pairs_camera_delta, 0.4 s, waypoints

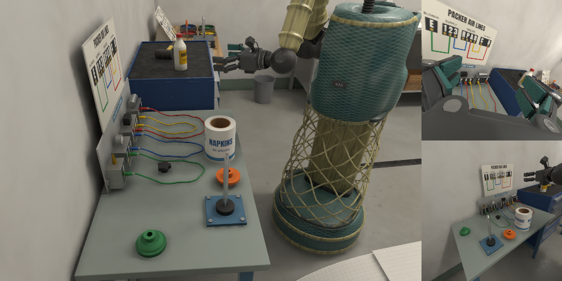R 38 -305 1109, -87 -18 45, 47 -56 68, 112. Base. Camera 1577, 0 -83 -56

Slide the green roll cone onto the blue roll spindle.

position x=+1 y=-2 z=+1 rotation rx=-0.1 ry=-0.1 rz=+0.1 | base forward=+62 left=-1 turn_left=-1.6
